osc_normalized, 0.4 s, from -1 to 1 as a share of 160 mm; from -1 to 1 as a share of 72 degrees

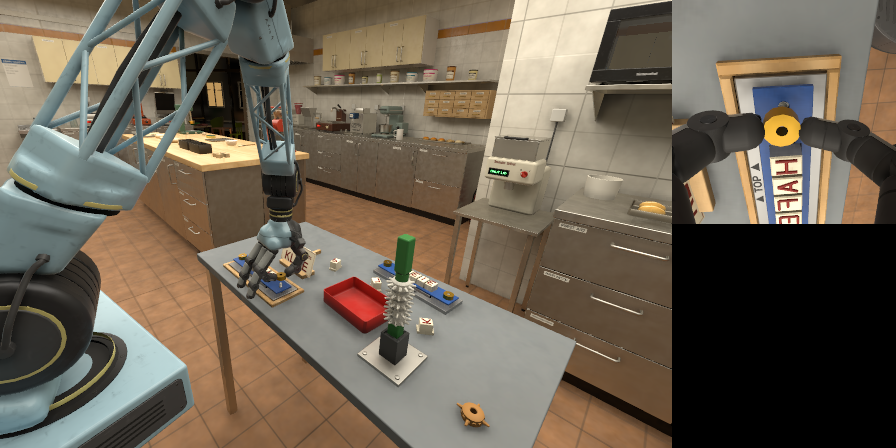R 546 84 856, -5 2 -100, -96 28 5, 24, tips 0 -26 157, 30 100 173, 0 21 160, -30 101 174. Camera 30 -464 1313, 76 53 -37, 58 -81 2

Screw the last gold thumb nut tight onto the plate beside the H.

[-0.019, -0.001, -0.079, -0.004, 0.001, 0.000, 0.88, 0.000, 0.000, 0.000, 0.000, 0.000, 0.000, 0.000, 0.000, 0.000, 0.000, 0.000, 0.000]
